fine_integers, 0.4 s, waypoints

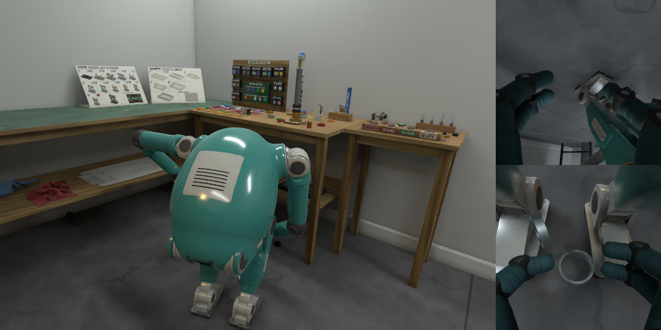R 115 12 116, -82 9 -56, 0 99 16, 46, tips 0 -32 130, 12 31 130, -12 31 131. L 271 383 271, -40 -28 -87, 58 -81 0, 54, tips 0 36 146, 12 -35 147, -12 -35 147. Base. Camera -993 -399 1074, 90 29 -32, 32 -95 3
11462,1182,11589,990,-21733,-1769,4614,0,-3242,13045,1152,3080,13045,-1152,3086,13058,27073,38333,27100,27628,8838,-7235,5413,0,3630,14575,1152,-3452,14671,-1152,-3533,14715,0,0,0

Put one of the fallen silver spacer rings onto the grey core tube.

10839,1230,10416,978,-21742,-1770,4344,0,-3107,13025,1151,2952,13044,-1151,2957,13057,27072,38334,27098,27627,8839,-7235,5435,0,3655,14577,1152,-3429,14690,-1152,-3509,14715,0,1,0
